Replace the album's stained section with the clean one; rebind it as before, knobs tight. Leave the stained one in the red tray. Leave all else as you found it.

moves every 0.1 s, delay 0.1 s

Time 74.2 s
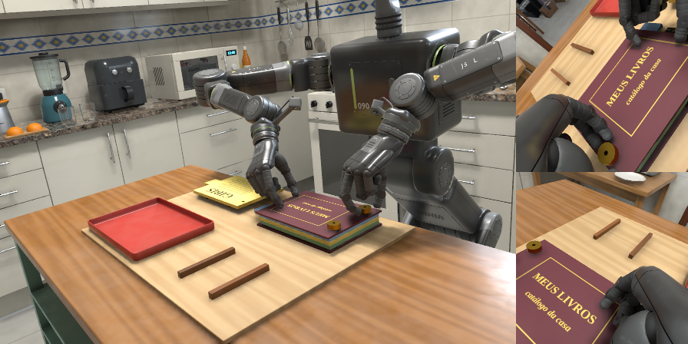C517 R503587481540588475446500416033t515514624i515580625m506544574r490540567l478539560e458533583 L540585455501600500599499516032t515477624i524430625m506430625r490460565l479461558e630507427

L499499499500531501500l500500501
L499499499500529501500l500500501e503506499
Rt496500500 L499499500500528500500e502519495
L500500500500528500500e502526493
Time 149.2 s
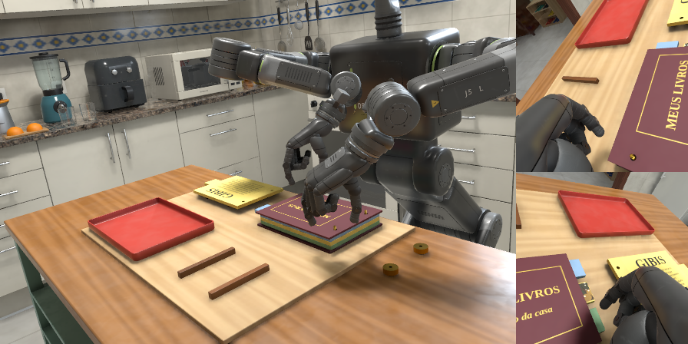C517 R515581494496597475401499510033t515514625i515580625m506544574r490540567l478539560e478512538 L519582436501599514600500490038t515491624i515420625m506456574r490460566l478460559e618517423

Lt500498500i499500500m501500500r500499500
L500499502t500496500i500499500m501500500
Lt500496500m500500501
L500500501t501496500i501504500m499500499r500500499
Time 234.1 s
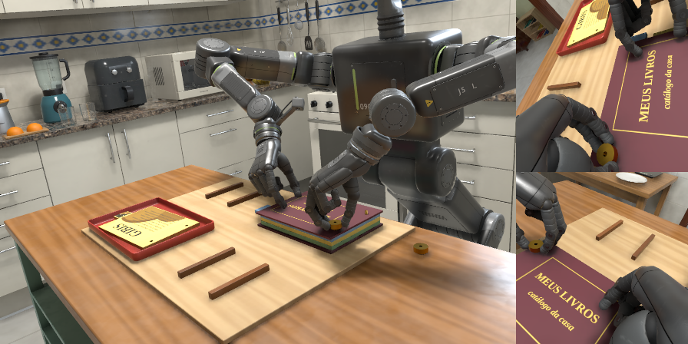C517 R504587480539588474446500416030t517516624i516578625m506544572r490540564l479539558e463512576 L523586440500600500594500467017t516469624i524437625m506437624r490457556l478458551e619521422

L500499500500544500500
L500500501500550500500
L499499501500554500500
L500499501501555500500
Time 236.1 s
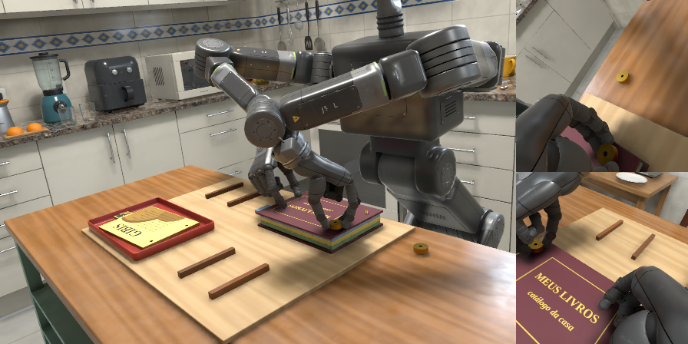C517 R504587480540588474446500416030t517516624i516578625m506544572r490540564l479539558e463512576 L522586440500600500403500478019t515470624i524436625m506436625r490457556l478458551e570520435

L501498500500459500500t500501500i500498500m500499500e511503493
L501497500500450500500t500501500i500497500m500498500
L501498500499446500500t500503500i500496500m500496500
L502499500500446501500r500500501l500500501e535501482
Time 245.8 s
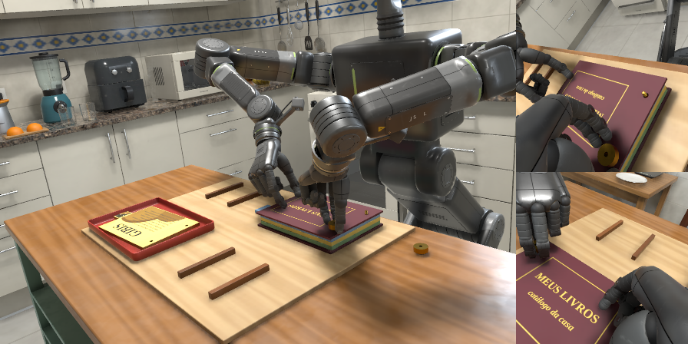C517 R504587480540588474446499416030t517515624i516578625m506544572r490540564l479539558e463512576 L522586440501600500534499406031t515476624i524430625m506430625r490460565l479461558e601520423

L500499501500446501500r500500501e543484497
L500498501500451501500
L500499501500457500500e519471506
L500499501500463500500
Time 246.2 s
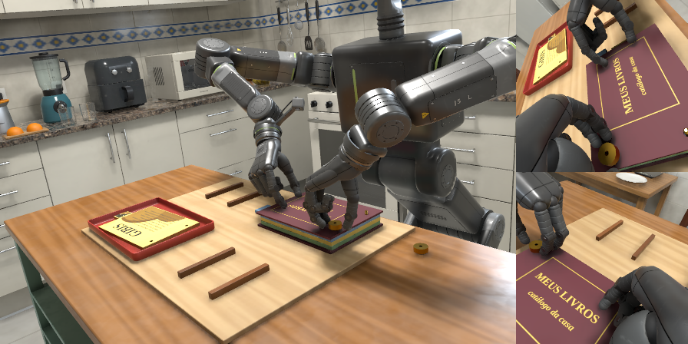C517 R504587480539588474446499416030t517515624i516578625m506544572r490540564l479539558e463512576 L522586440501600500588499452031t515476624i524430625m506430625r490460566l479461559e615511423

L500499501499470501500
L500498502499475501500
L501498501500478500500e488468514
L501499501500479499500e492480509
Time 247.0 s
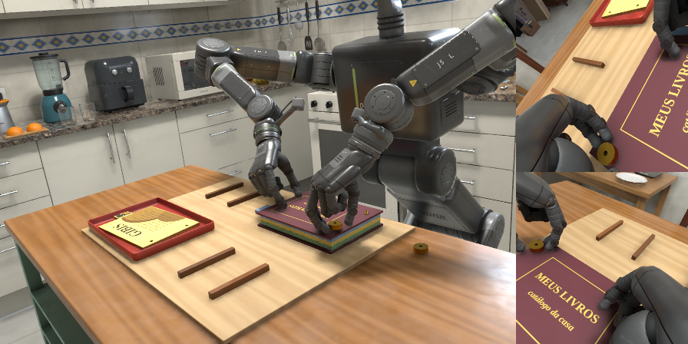C517 R504587480540588474446499416030t517515624i516578625m506544572r490540564l479539558e463512576 L523586440501600500597499525031t515476624i524430625m506430625r490460566l479461559e613499428

L499498500499464500500e493530489
L500499500500455500500e479525493
L500499500500448500500
L500499501499444500500
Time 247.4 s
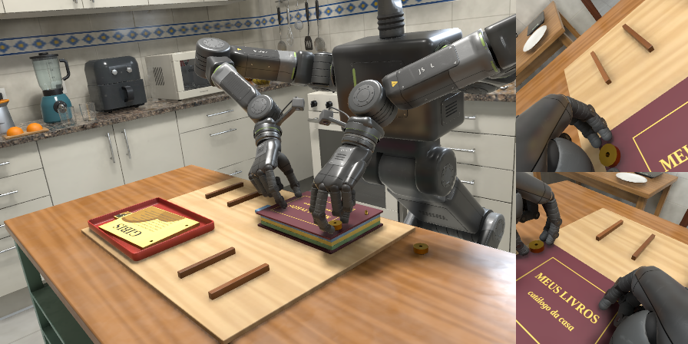C517 R504587480539588474446500416031t517515624i516578625m506544572r490540564l479539558e463512576 L522585440500600501563499577031t515476624i524430625m506430625r490460566l479461559e604508425

L500499501499444500500e449498512
L500499501500445500500
L501499501500445499500e454499518
L501500501500445499500e458500519
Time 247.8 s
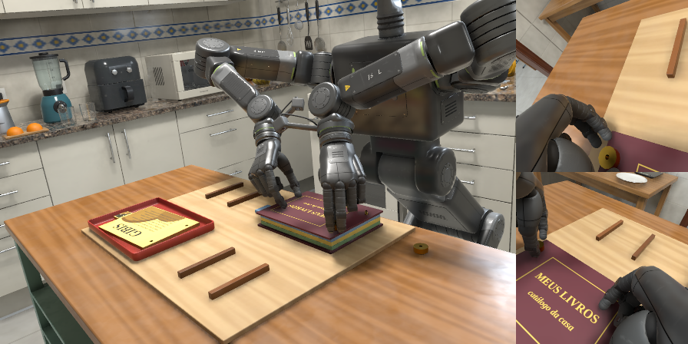C517 R504587480540588474446499416031t517515624i516578625m506544572r490540564l479539558e463512576 L522586440499600501488499599031t515476624i524430625m506430625r490460566l479461559e584509430

L501499500500444499500
L501500501500444499500e469502516
L501501501500451499500e475497516
L500499500499463500500e483495512
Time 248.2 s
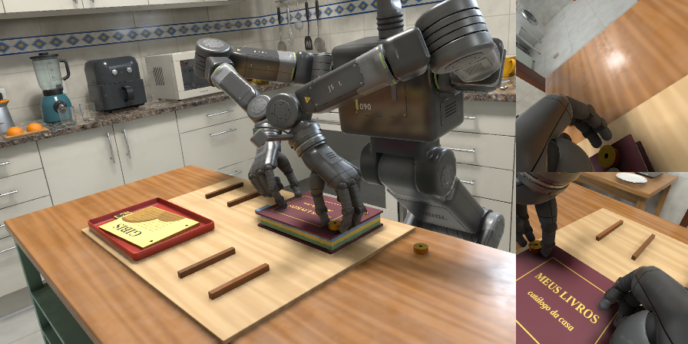C517 R504587480540588474446500416030t517515624i516578625m506544572r490540564l479539558e463512576 L522586440500600500426500567031t515476624i524430625m506430625r490460566l479461559e574510436

L501500501500471500500e487489514
L501500500500481500500e488483516
L500499500500492501500
hold
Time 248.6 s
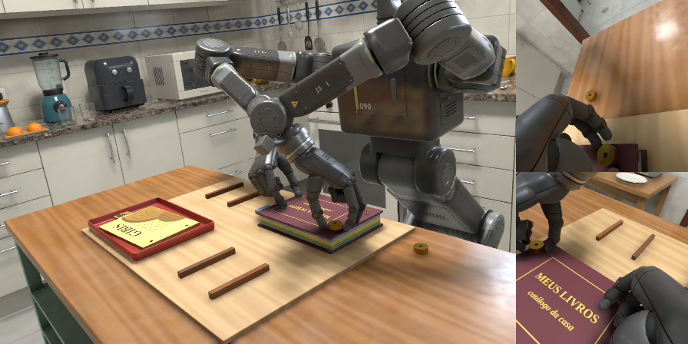C517 R504587480540588474446499416030t517516624i516579625m506544572r490540564l479539558e463512576 L522586440500600500406500535031t515476624i524430625m506430625r490460566l479461559e567504442

L501499500500500500500
hold
Lt500499500i500499501
Lt500495500i500504501m500505500
L501499500500501500500i500510500
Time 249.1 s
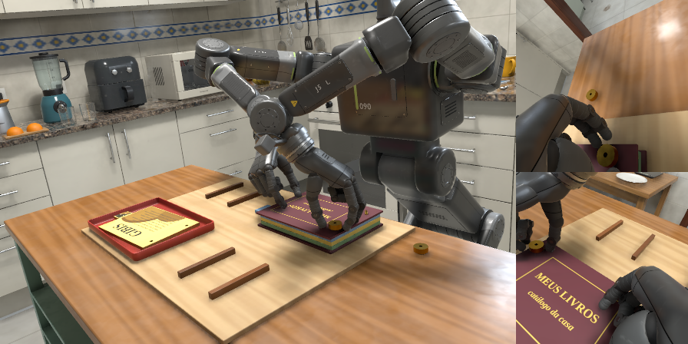C517 R504587480540588474446499416030t517516624i516579625m506544572r490540564l479539558e463512576 L522586440500600500406500535029t515475624i524430626m506431625r490460566l479461559e567505442

L501499500500502500500t500495500i500506500m500505500
Lt500495500i500506500m500505500
L501499500500502500500t500499500i500501500m501500500
L501500500500503500500t500495498i499504499m500502499r500500499
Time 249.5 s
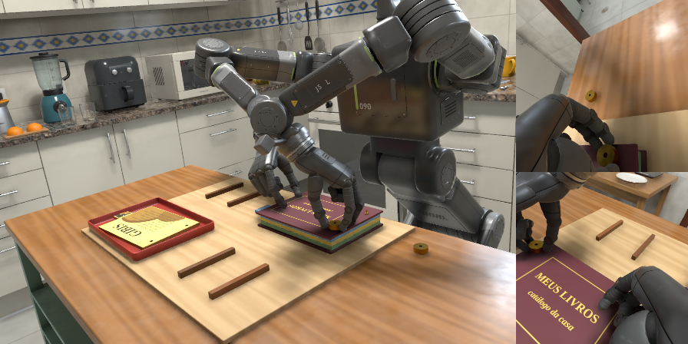C517 R504587480540588474446499416030t517516624i516579625m506544572r490540564l479539558e463512576 L522586440500600500407500538019t515471625i524438626m506436626r490460566l479461559e567504442

L501500500500511500500t501489497i499505498m500504498r500500497l500500497
L501499500500523500500t501486496i499506498m499506498l501500497e504491501
L501499500500536500500t501489497i499505498m500504498r500500497
L501499500500547500500t500490498i499504499r500500497l501499498
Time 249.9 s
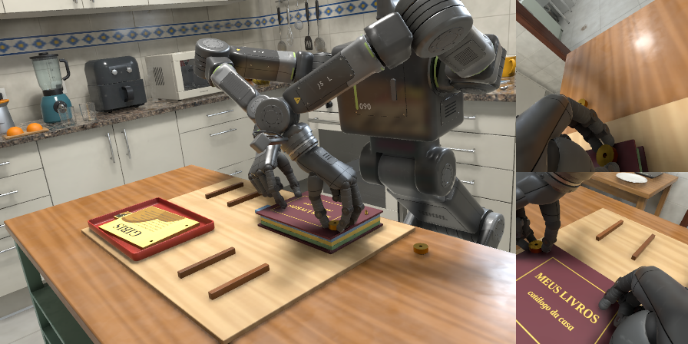C517 R504587480540588474446499416030t517515624i516578625m506544572r490540564l479539558e463512576 L522586440500600500419500558017t516470624i524439625m506437625r490460563l479461557e568503442

L501499500501553500500m500504499l500500498e525493486
L502499500501555500500t499489497i500505499r500500497l500500498e535504476
L502499500500555501500t499487496i499506498m500505498l500500498
L501500499500554501500t499486496i499507498m500506498r500499497l500499498
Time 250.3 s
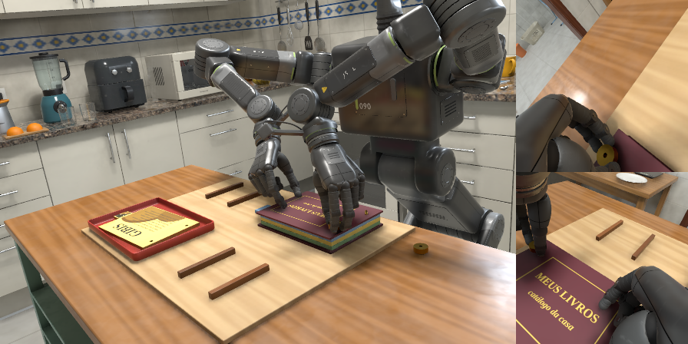C517 R504587480540588474446499416030t517516624i516579625m506544572r490540564l479539558e463512576 L522586440500600501493499600017t517470624i524439625m506437625r490460559l479460554e583500434

L501500499500554500500l500499498e548512477
L501499500500554500500i499506498l500499498e556523474
L502500499500554501500t498486496r499499499
L502500499500554501500
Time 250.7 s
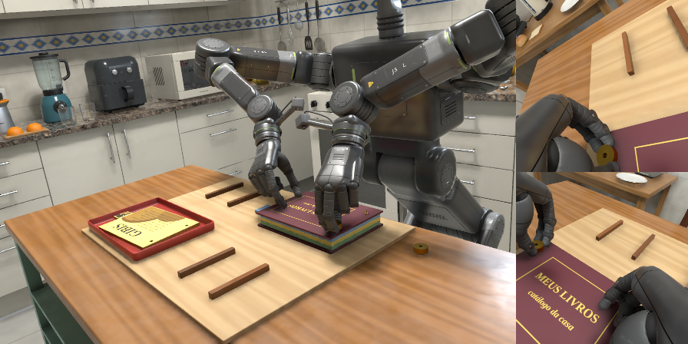C517 R504587480540588474446499416030t517515624i516578625m506544572r490540564l479539558e463512576 L522586440501600500567499575016t516470624i524439625m506438625r490459557l478459552e604507426

L502500499500550500500
L501500499501541500500r500499499l500499499
L501500499501536500500
L501500499501533500500
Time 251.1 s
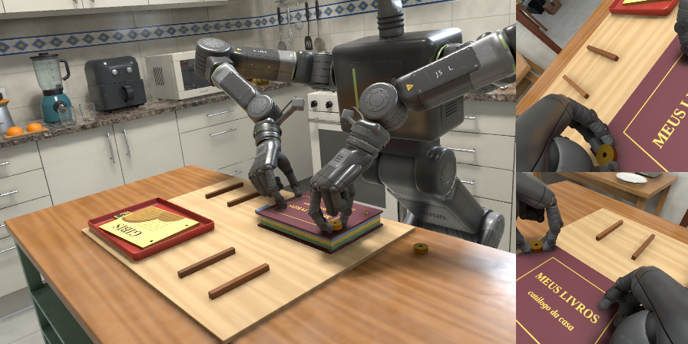C517 R504587480540588474446499416030t517515624i516579625m506544572r490540564l479539558e463512576 L522586440501600500598499519016t516469624i524439625m506437625r490458556l478458551e616509424

L500500498501531500500
L500500498501529501500e506521495
Re501502499 L500499498500529501500e506534493
L500499498501533500500e500540493
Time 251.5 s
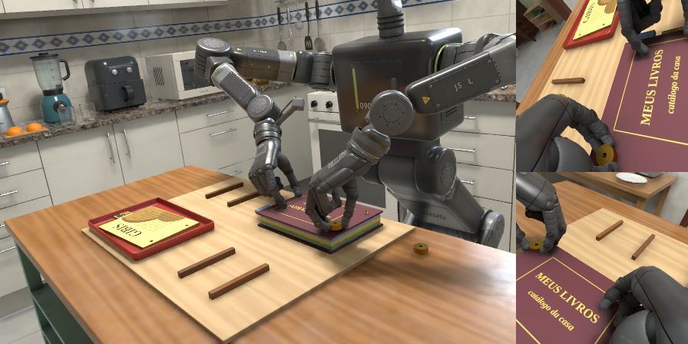C517 R504587480539588474446499416030t517516624i516579625m506544572r490540564l479539558e463512576 L522586440500600499597500475016t516469624i524439625m506437625r490458556l478458551e619516422

L499500499501538500500e491544494
L500500499501542500500
L500499499501547499500
L499499499501552499500
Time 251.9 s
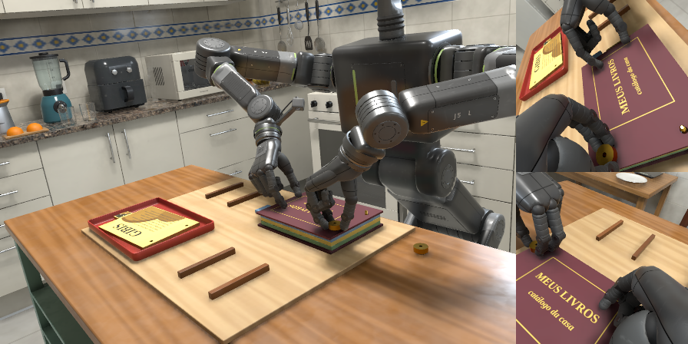C517 R504587480539588474446499416030t517516624i516579625m506544572r490540564l479539558e463512576 L523586440500600499571499430016t516469624i524439625m506437625r490458556l478458551e615528421

L499500500501555500500t497488496m500507497r500499500
L499499500501555500500e448505510
L499499500501555499500e447497515
L500499501500555499500
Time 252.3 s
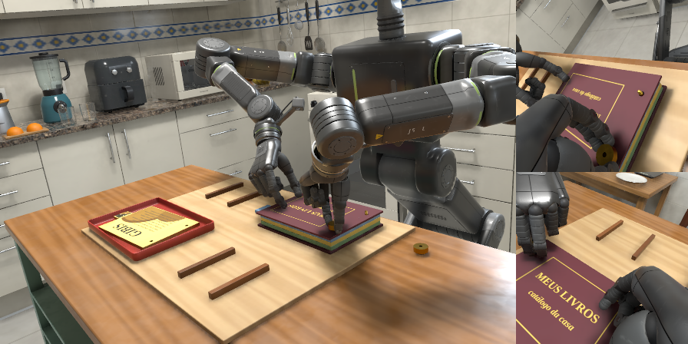C517 R504587480539588474446499416030t517516624i516579625m506544572r490540564l479539558e463512576 L522586440499600499499499400016t515469624i524439625m507437625r490457556l478458551e597532423

L500499502500555499500e455495518
L500499502500555499500e458487519
L500499502500555499500e464479519
L500498502500552499500t499486496i500504499e472478517
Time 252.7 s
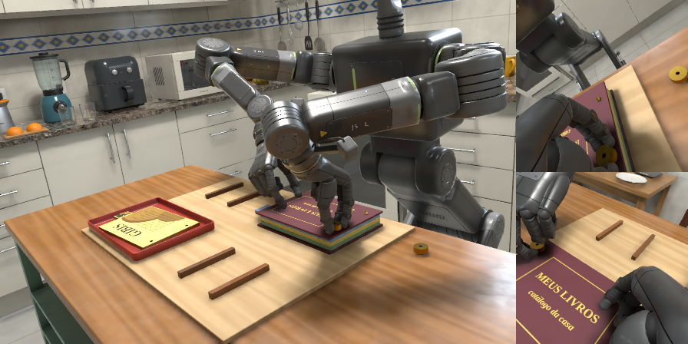C517 R504587480539588474446499416030t517515624i516578625m506544572r490540564l479539558e463512576 L522586439499600500421499439016t514470624i523440625m507437625r490457556l478458551e575527432

L500498502500546499500
L501499502500536499500e489485509
L501499502500521499500
hold
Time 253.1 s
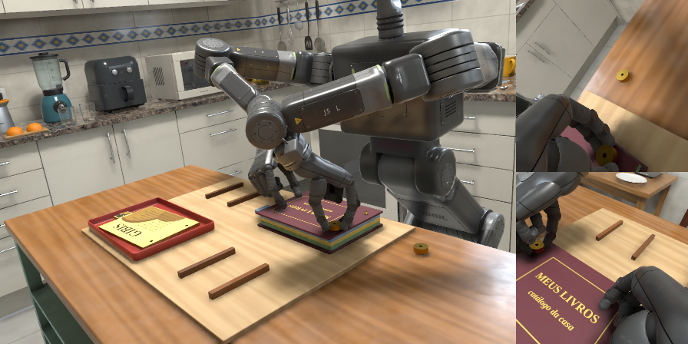C517 R504587480540588474446499416030t517515624i516579625m506544572r490540564l479539558e463512576 L522586440499600500401499487016t515470624i524440625m507437625r490457556l478458551e570520435

hold
Lt500487496m499506498
Lt500494498i499502499m500503499
L501499502500496500500t500501500i500499500m501500500
L501498501500484500500m500499500
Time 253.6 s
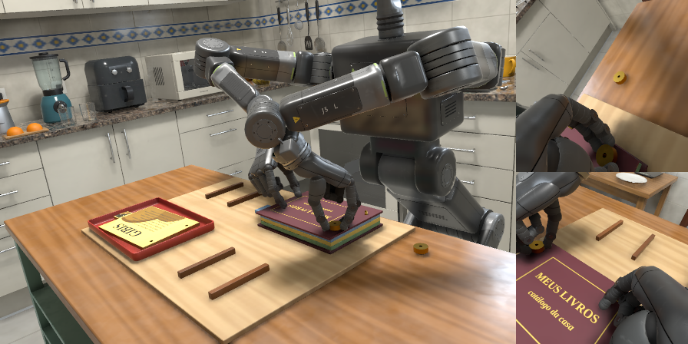C517 R504587480540588474446499416030t517515624i516579625m506544572r490540564l479539558e463512576 L522586440500600500401500486018t515471624i524439625m507436625r490457556l478458551e570520435

L501498501500471500500t500501500i500498500m500498500e503503497
L500498500500459500500t500502500i500498500m500498500
L500497500500450500500t500503500i500497500m500497500e517505489
L501498500500445500500t500505500i500493500m500496500r500500503l500501501
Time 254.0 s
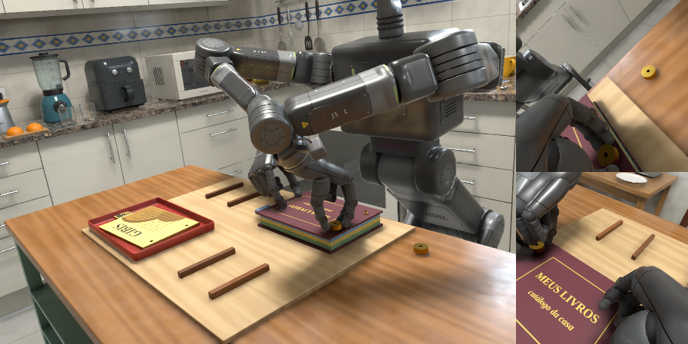C517 R504587480540588474446499416030t517515624i516579625m506544572r490540564l479539558e463512576 L522586440500600500424500435023t515473624i524436625m507434625r490457556l478458551e574522433

L502499500500446500500t500503500i499493500r500500504l501502505e534500483
L502500500500445501500i499496500r500501504l500502504
L501499500500445501500r500504505l501502506e547496483
L501499500500445500500r500503504
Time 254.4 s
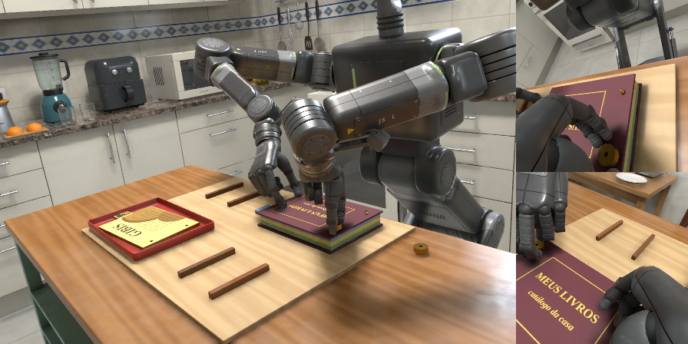C517 R504587480540588474446499416030t517515624i516578625m506544572r490540564l479539558e463512576 L522586440500600499495499400031t515476624i524430625m507431625r490459561l478460555e591522425

L500498501500445500500r500502503l501500504e549493489
L501499501500444501500r500500502l500500502
L501499501500447501500r500500502e543484497
L500498501500451501500
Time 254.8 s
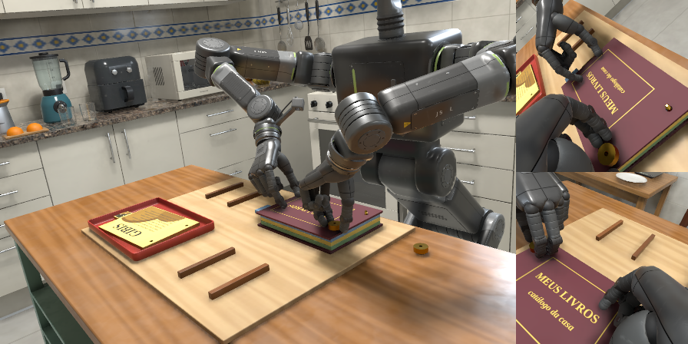C517 R504587480539588474446500416031t517515624i516578625m506544572r490540564l479539558e463512576 L522586440501600500569499427031t515476624i524430625m507431625r490460565l478461559e610518422

L500499501499458501500r500499501e521473505
L500499501499462501500
L500499501500470501500e499464511
L500499502501476500500
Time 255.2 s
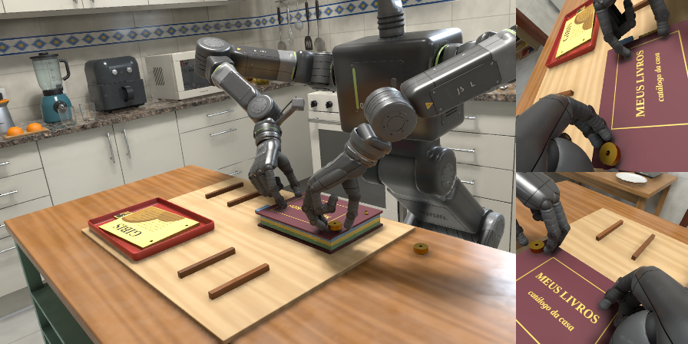C517 R504587480539588474446499416031t517515624i516578625m506544572r490540564l479539558e463512576 L522586440500600500596500473031t515476624i524430625m507431625r490460566l478461559e615505425

L500499501500478500500e487465515
L501499501500479500500e490477511
L501499501500479500500e496490505
L501499501500476499500e503507496
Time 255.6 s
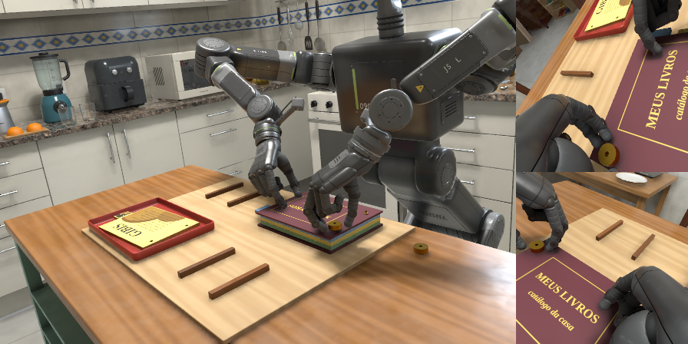C517 R504587480540588474446499416031t517515624i516578625m506544572r490540564l479539558e463512576 L522586440500600500600500504031t515476624i524430625m507431625r490460566l478461559e611495430

L500499501500472500500e505521490
L499499499500469501500e503528488
L499498499499465501500e495530489
L500498500499456500500e479526493
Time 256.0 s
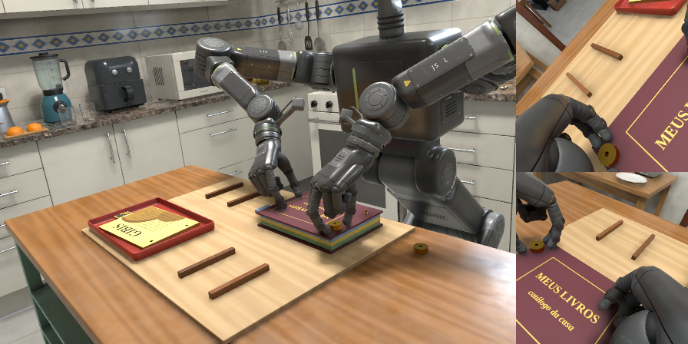C517 R504587480539588474446499416031t517515624i516578625m506544572r490540564l479539558e463512576 L522586440500600500588500547031t515476624i524430625m507431625r490460566l478461559e612505425

L500499501500448500500
L499499501500445500500
L500500501500444500500e446497514
L500500501500445499500
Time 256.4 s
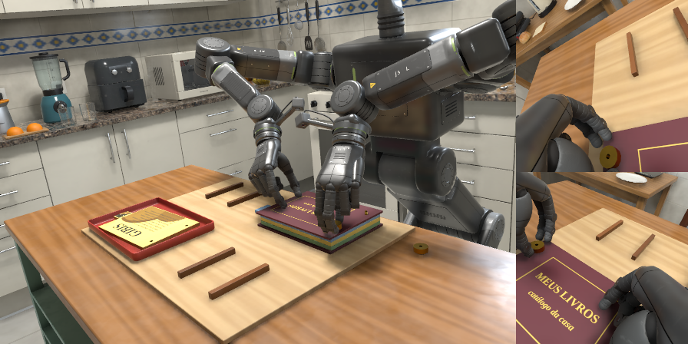C517 R504587480540588474446499416031t517515624i516578625m506544572r490540564l479539558e463512576 L522586440499600501530500595031t515476624i523430625m507431625r490460566l478461559e594508427

L500499501500445499500e453499518
L501499501500444499500e458499519
L501499501500444499500
L501500501500445499500e470506515
